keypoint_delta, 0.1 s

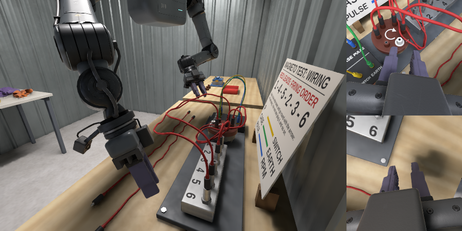R -50 256 250, 40 90 -19, 12 -25 -96, 25. L 127 201 735, 28 59 -76, -96 10 -27, 25. Base. Camera 396, -1 39 92, 100 2 0

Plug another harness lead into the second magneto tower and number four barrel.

R484499496477508491486504494 L487480541490518513491512504 B500500500
